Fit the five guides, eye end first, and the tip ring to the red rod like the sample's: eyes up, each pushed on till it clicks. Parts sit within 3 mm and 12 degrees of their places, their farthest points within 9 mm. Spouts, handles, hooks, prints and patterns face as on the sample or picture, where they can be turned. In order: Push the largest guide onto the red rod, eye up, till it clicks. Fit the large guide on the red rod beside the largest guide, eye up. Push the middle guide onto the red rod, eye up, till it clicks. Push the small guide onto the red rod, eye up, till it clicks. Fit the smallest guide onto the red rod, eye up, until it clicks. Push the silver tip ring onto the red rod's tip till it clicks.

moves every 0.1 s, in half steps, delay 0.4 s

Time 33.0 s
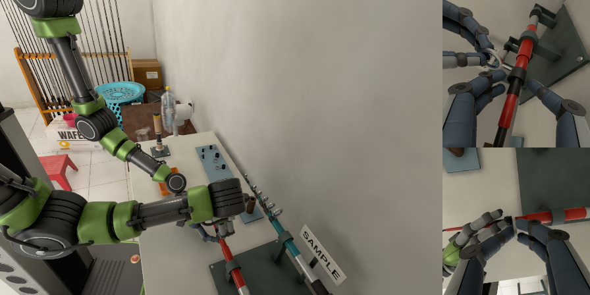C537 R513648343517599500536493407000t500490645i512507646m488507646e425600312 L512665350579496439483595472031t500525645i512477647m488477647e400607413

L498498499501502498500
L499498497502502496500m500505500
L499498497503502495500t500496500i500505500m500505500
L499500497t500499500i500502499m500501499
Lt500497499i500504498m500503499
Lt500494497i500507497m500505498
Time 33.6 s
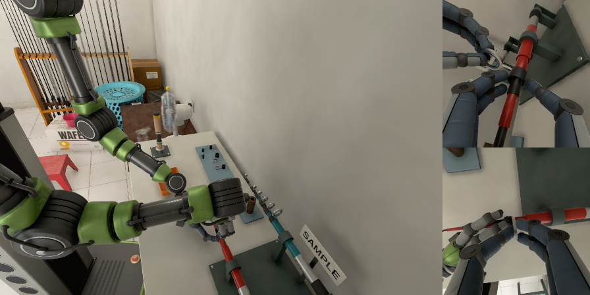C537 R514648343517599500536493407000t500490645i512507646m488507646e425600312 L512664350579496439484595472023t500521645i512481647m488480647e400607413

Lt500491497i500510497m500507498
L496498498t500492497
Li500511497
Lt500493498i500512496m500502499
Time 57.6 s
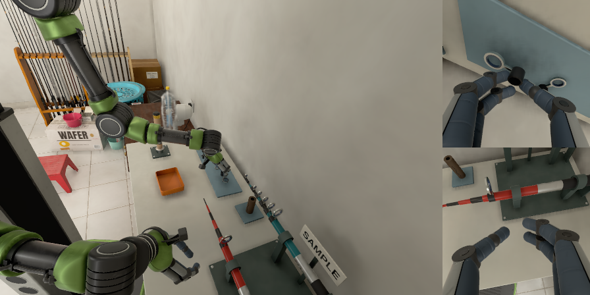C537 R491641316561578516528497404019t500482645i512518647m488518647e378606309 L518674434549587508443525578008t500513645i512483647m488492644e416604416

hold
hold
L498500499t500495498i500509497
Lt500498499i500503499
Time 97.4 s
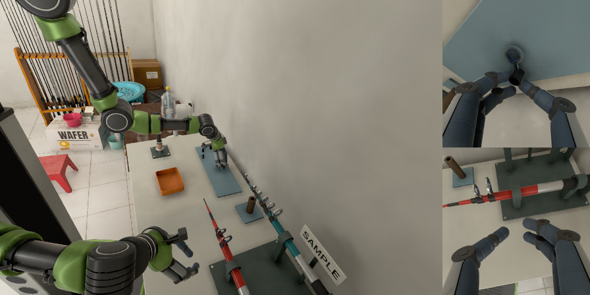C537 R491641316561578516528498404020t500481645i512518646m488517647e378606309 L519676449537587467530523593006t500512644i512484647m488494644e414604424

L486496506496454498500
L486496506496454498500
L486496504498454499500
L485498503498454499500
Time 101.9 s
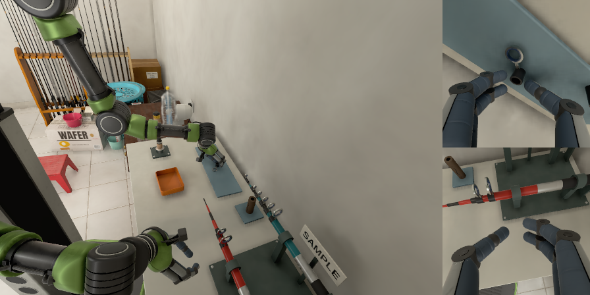C537 R491641316561578516528498404020t500481645i512518646m488517647e378606309 L511678454550586513431530566025t500521644i512478646m488479646e413604420

hold
L495502504
L495496504
L495486504
L495474502500502500500t500509502
L497468501500510500500
L498468499500520500500t500497500
L498476499503530499500t500492498
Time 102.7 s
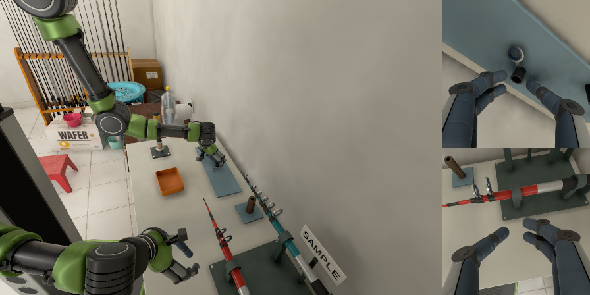C537 R491641316561578516528498404020t500481645i512518646m488517647e378606309 L511677454550586513431530566029t500525646i512478646m488479646e413605420

L498482499504538500500t500492498
L501488498504544500500
L500490500504546500500t500497499
L500492500504548500500
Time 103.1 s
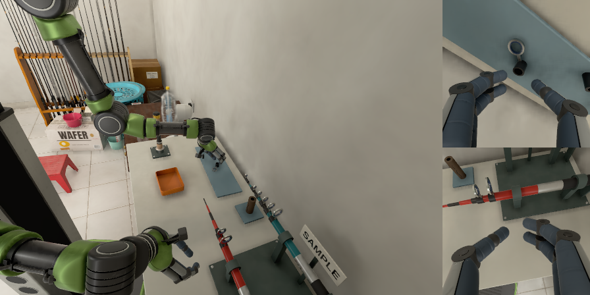C537 R491641316561578516528498404020t500481645i512518646m488517647e378606309 L511673454550586510435530570034t500530647i512478646m488479646e411605420

L500490500505548498500t500499500
L501490498505548498500
L498492499505546498500
L500492500504546500500
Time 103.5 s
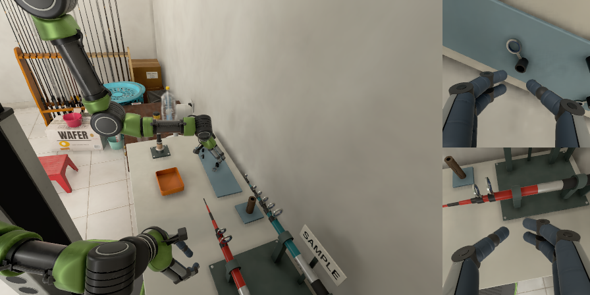C537 R491641316561578516528498404020t500481645i512518646m488517647e378606309 L511671454551586500453528584028t500523645i512478646m488479646e408606420

L500492500503546499500
L502490501503548499500
L501492498505546498500
L501498498505542498500
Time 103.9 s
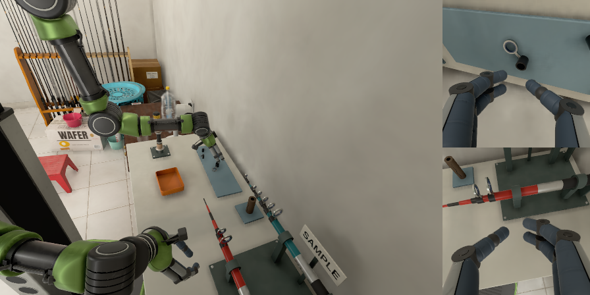C537 R491641316561578516528498404020t500481645i512518646m488517647e378606309 L511670453550586489477526594027t500523645i512478646m488479646e405606420

L501506498503534499500
L498514499503522499500
L498516499500512500500
L498514499
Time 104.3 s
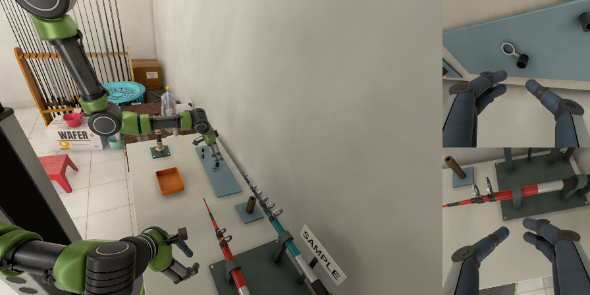C537 R491641316561578516528498404020t500481645i512518646m488517647e378606309 L512669453545586478502524597027t500523645i512478646m488479646e405606421

L498506499500502500500
hold
hold
hold
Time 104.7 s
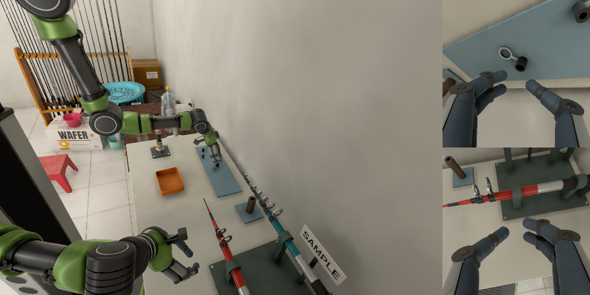C537 R491641316561578516528498404020t500481645i512518646m488517647e378606309 L512671453542587473514523596027t500523645i512478646m488479646e405606421

hold
L498502499500504500500
L498508499500506500500
L498516499500510500500
L497522501500510500500
L498524499499508497500
L498524499499506497500t500496500i500504500m500504500
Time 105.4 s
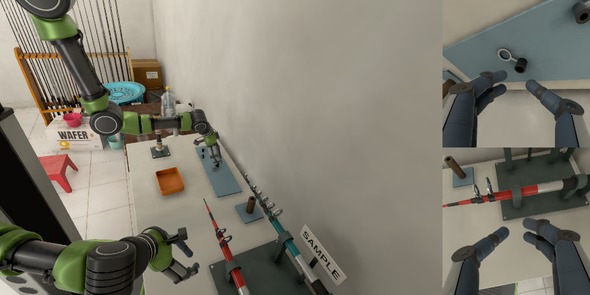C537 R491641316561578516528498404020t500481645i512518646m488517647e378606309 L512672453542587473515523596027t500523645i512478646m488479646e405606422

L498518499t500492500i500507500m500507500
L497514501500502500500t500497499i500502499m500503499
Lt500498500i500502500m500502500
Lt500495500i500504500m500504500
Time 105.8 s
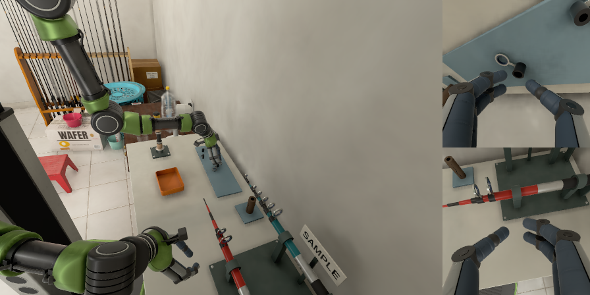C537 R491641316561578516528498404020t500481645i512518646m488517647e378606309 L512675452540587471520523595027t500523645i512478646m488479646e406606422

L498500499t500496501i500503501
Lt500496500i500504500m500504500
Lt500498499i500502499m500501500
Lt500495497i500505498m500502499
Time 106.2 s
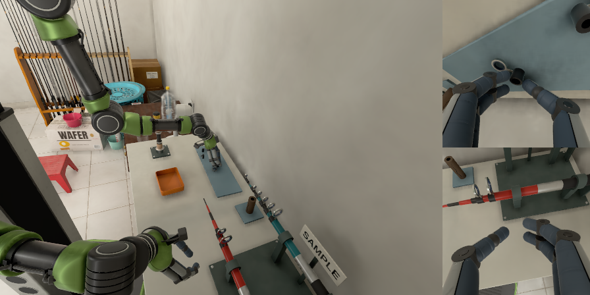C537 R491641316561578516528498404020t500481645i512518646m488517647e378606309 L512678452541586470522523595018t500518645i512483646m488483646e407606422

Lt500491496i500508497m500505498
Lt500490496m500506497
Lt500494498i500506498m500503499
Li500508498
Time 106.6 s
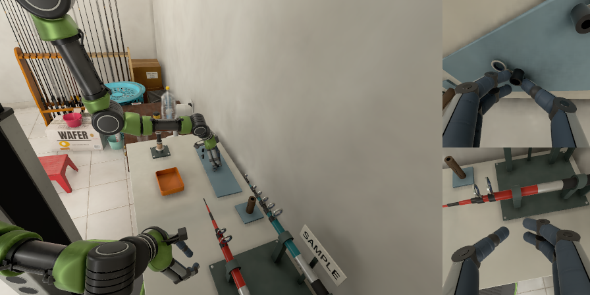C537 R491641316561578516528498404020t500481645i512518646m488517647e378606309 L511678452540586470522523595012t500515646i512484647m488487646e407606422

Lt500496499i500507498
Lt500499500i500505499m500497501
hold
Lt500498499
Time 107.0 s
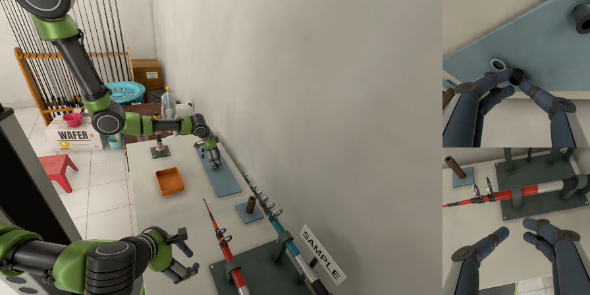C537 R491641316561578516528498404020t500481645i512518646m488517647e378606309 L511678452540586470522523595007t500512644i512484646m488492644e407606422

L498494499t500497499
L498486499
L497472496497498501500
L496460491493496501500
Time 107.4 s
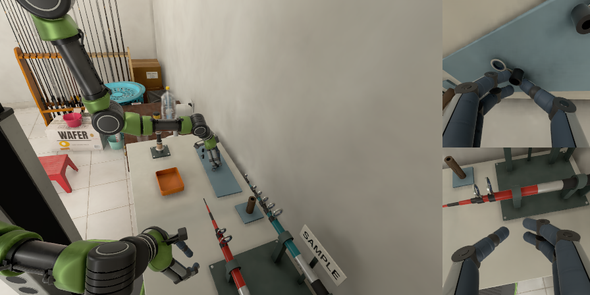C537 R491641316561578516528498404020t500481645i512518646m488517647e378606309 L511678452540586470522523595010t500514645i512484647m488489645e407606422

L493458483485490503500
L488464471475486505500
L485472465467482507500
L483478459464480508500
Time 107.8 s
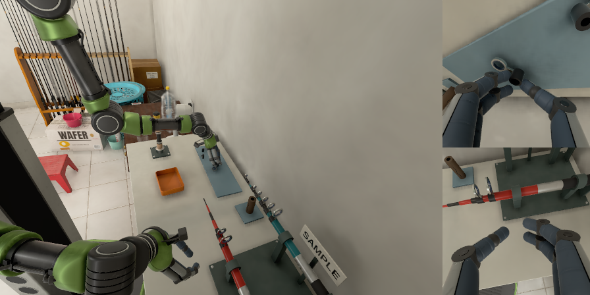C537 R491641316561578516528498404020t500481645i512518646m488517647e378606309 L511675452540586470521524595010t500513645i512484647m488489645e406606422

L482482457461478509500
L483486455460478508500
L481486454460476508500
L481486454460476508500
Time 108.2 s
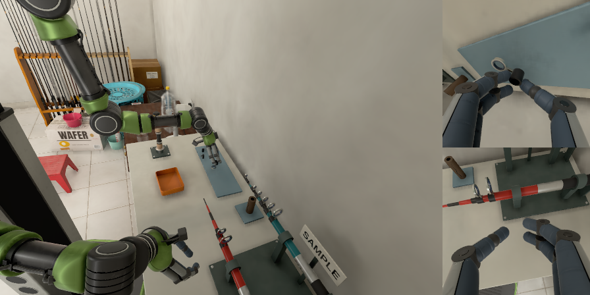C537 R491641316561578516528498404020t500481645i512518646m488517647e378606309 L510670448541583462513537592010t500513645i512484647m488489645e405606422

L481486454460476508500
L481488454460478508500
L481490454459478510500
L481492454459478510500
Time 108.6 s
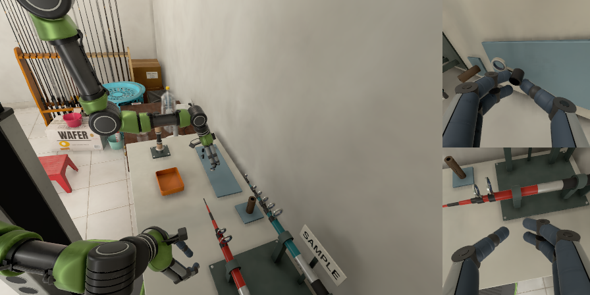C537 R491641316561578516528498404020t500481645i512518646m488517647e378606309 L507668440543575450499556583010t500513645i512484647m488489645e404606422

L481492454460476508500
L481494454460476508500
L481494454460476508500
L480496453460478508500
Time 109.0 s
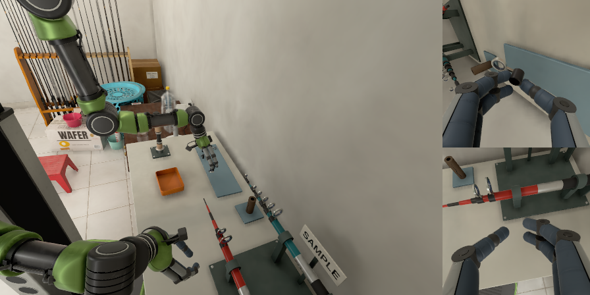C537 R491641316561578516528498404020t500481645i512518646m488517647e378606309 L505666433547565440486572568010t500513645i512484647m488489645e402606421

L480496453460478508500
L481498454460478508500
L481498454460478508500
L480500453460478508500
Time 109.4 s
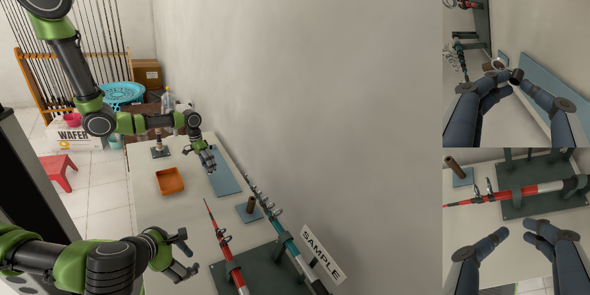C537 R491641316561578516528498404020t500481645i512518646m488517647e378606309 L502665425552553433475584547010t500513645i512484647m488489645e399607420

L480500453460476508500
L480502453460476508500i500506498m500501500
L480502453460476508500
L481502451460478508500
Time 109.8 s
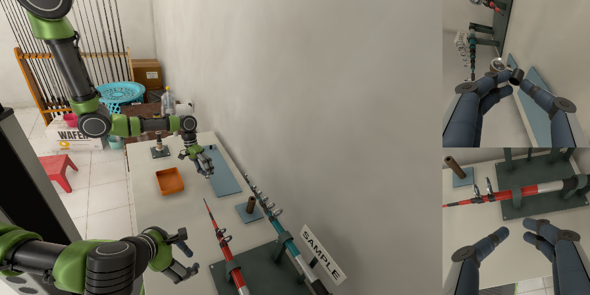C537 R491641316561578516528498404020t500481645i512518646m488517647e378606309 L499664418559540430466591524010t500513645i512484647m488489645e396607419

L481504451460478508500
L481504451460478508500
L480506453460476508500
L482506452460478506500
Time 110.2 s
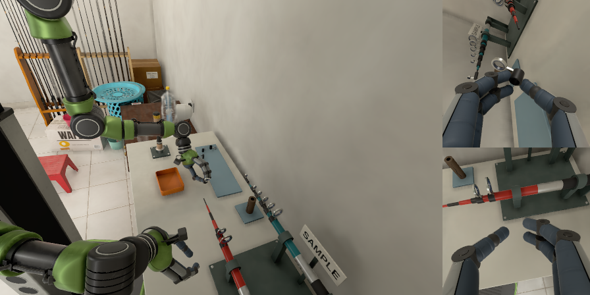C537 R491641316561578516528498404020t500481645i512518646m488517647e378606309 L497664410567528431460592499010t500513645i512484647m488489645e391607417

L488504450465480506500
L495504450473486504500
L501500455482490504500
L504500463
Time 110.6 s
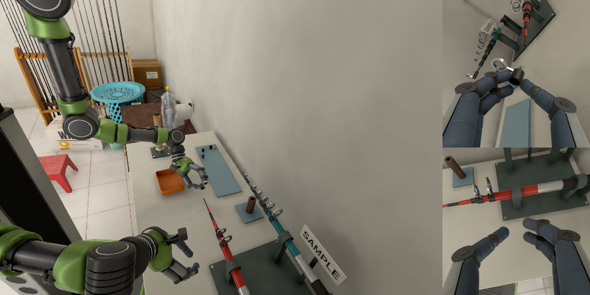C537 R491641316561578516528498404020t500481645i512518646m488517647e378606309 L494665403574516435458587474009t500513645i512484647m488489645e387607415

L504500475
hold
hold
hold
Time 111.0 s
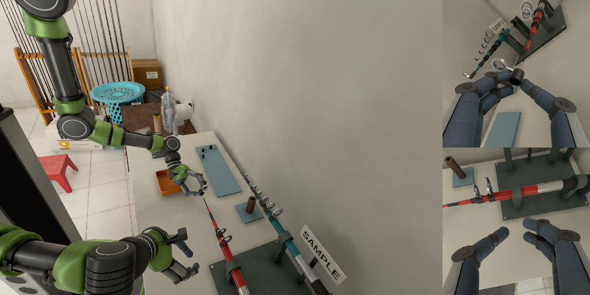C537 R491641316561578516528498404020t500481645i512518646m488517647e379606309 L494665395579509439458581458009t500513645i512484647m488489645e384607414

hold
L499498493499500497500
L504498484501500494500
L511498463502500488500
L521498443504500480500
L529500425508500472500
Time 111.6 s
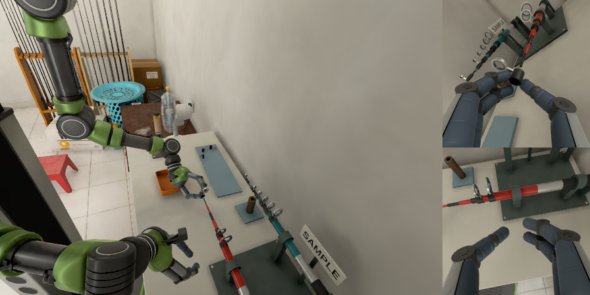C537 R491641316561578516528498404020t500481645i512518646m488517647e379606309 L494665393579509440458580457009t500513645i512484647m488489645e383607414

L533500416513500466500
L535500412514500465500t500496499i500507498m500501500
L534498414514500465500t500495498i500508497
L527500428513500471500t500494498i500509497m500502499
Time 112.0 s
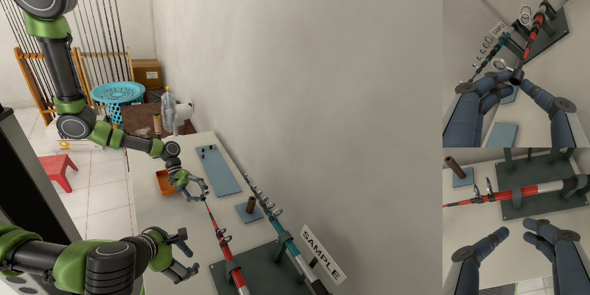C537 R491641316561578516528498404020t500481645i512518646m488517647e379606309 L496665388580505440463583457009t500513645i512484647m488489645e384607415

L519500447509500478500t500493498m500503499
L510500469507500488500t500492497i500510496m500503499
Lt500496499i500508497m500500501
Lt500499500i500506498m500497501
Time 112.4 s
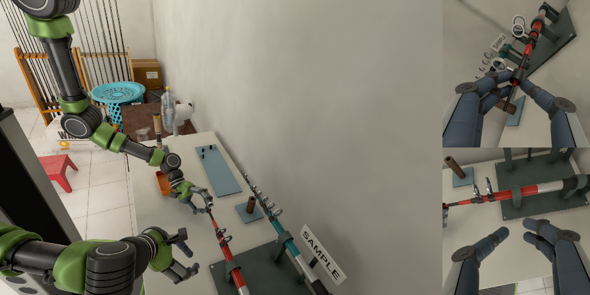C537 R491641316561578516528498404020t500481645i512518646m488517647e379606309 L502665374580494440479591463009t500513645i512485647m488490645e388607416

hold
Lt500498499
Lt500496499i500507498m500501500
Lt500493497i500508497m500503499
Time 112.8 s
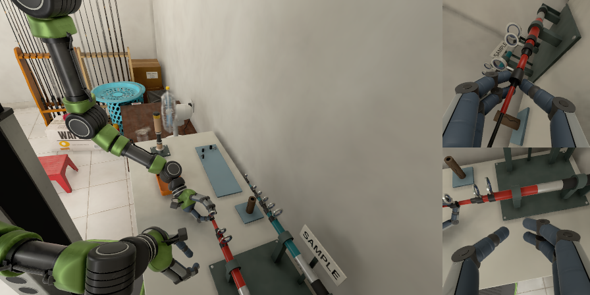C537 R491641316561578516528498404020t500481645i512518646m488517647e378606309 L505665368579489439488594467007t500512645i512484647m488492644e391607416

L500498500499500502500t500492497i500509497
L500498500500500504500
L500498500501498507500t500494498
L500498500
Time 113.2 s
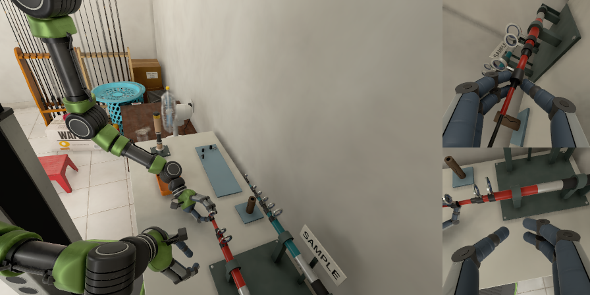C537 R491641316561578516528498404020t500481645i512518646m488517647e378606309 L505665367579489439488594467009t500514646i512485647m488490645e391607416

L500498500502498505500
L502498496500498504500
L502498492
L504498488
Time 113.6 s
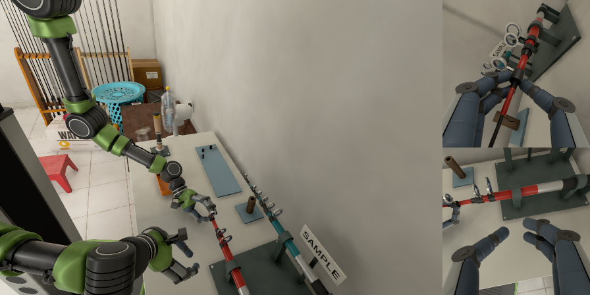C537 R491641316561578516528498404020t500481645i512518646m488517647e378606309 L505665367579490439487594467007t500513645i512485647m488492645e391607416

L504498488
L503498490t500495498
hold
hold
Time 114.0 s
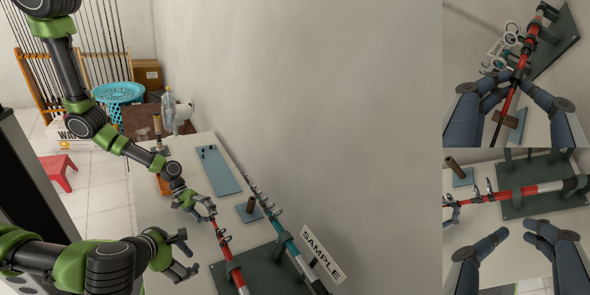C537 R491641316561578516528498404020t500481645i512518646m488517647e378606309 L505665367580493440484593468007t500513645i512485647m488492645e391607416

hold
L501498494
L505500487497500501500
L509500475496500503500
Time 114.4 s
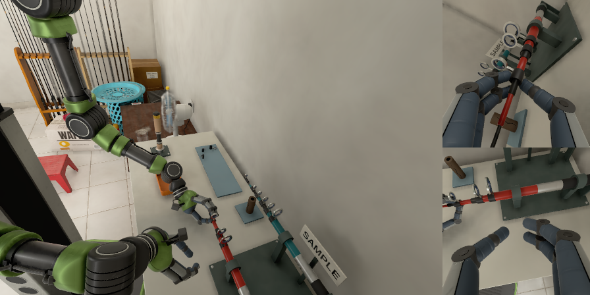C537 R491641316561578516528498404020t500481645i512518646m488517647e378606309 L506665365580493440484593467007t500513645i512485647m488492645e392607416

L512500465495498504500
L512498461495498504500
L512498461495498504500
L508500468496500503500
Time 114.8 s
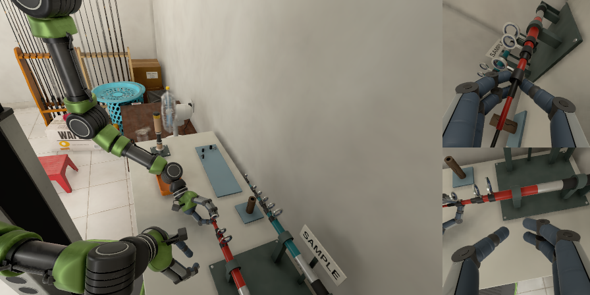C537 R491641316561578516528498404020t500481645i512518646m488517647e378606309 L506665364580493441484593467007t500513645i512485647m488492645e392607416

L505500473
L506498472t500495499i500511497m500501500
L509496466t500493498i500514495m500503499
L508496468t500488495i500514496m500505498
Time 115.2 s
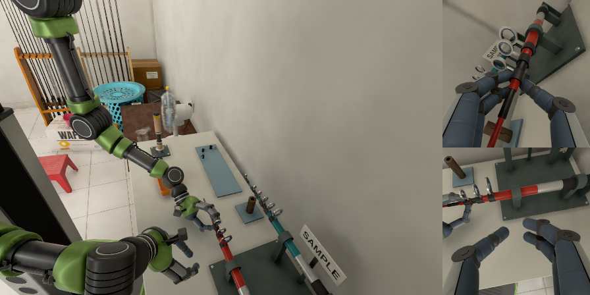C537 R491641316561578516528498404020t500481645i512518646m488517647e378606309 L509665358581493442482592464007t500512645i512485647m488492645e395607415

L506496472t500487494i500515496m500506498
L504494484t500486493i500517495m500505497
L500492496t500486493i500519495m500505498
L494492506
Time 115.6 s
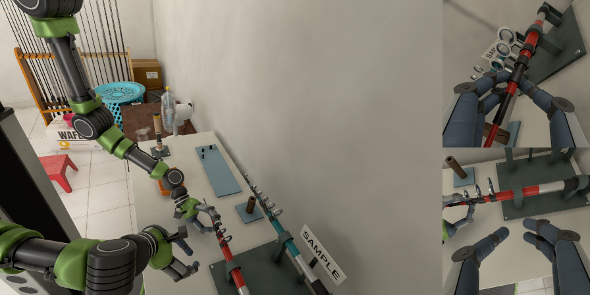C537 R491641317561578516528498404020t500481645i512518646m488517647e379606309 L509665357582493443482591463005t500510644i512483646m488494644e397607415

L491492513t500485492i500520494
L492492511t500486493i500519494
Lt500487493i500517494m500501499
Lt500488494i500515495m500499500
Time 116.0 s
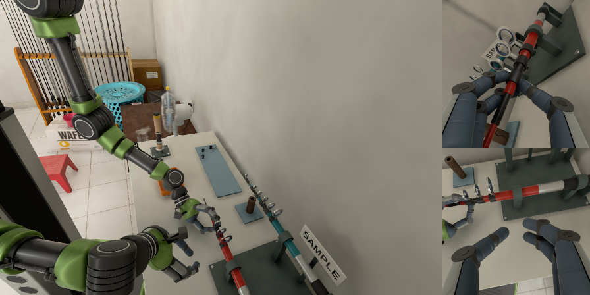C537 R491641316561578516528498404020t500481645i512518646m488517647e379606309 L509666357581492442482591462001t500509644i512482646m488498642e397607415

L493496505t500489495i500513496m500497501
Lt500489496i500511497m500496502
Lt500490495m500497501
Lt500490496m500498501
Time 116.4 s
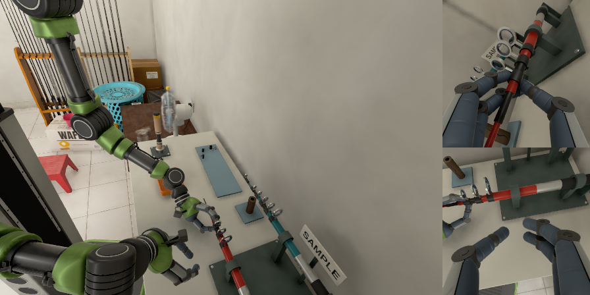C537 R491641315561578516528498404020t500481645i512518646m488517647e378606309 L509665358581493441481591464002t500511644i512484647m488500642e396607415

Lt500491496i500509497m500498501
Lt500496498i500504498m500499500
Lt500499500i500500499m500501500
Lt500501500i500498500m500499500
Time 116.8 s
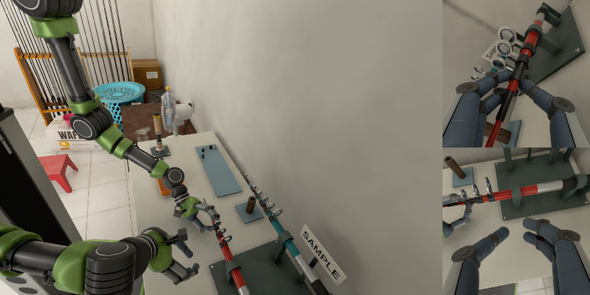C537 R491641315561578516528498404020t500481645i512518646m488517647e378606309 L509665358581493441482591464004t500512645i512484647m488496643e396607415

Lt500502500i500497500m500498500
Lt500503499i500496500m500496500
Lt500506500i500495500m500490501
Lt500507500i500498500m500489502
Lt500505500m500490502
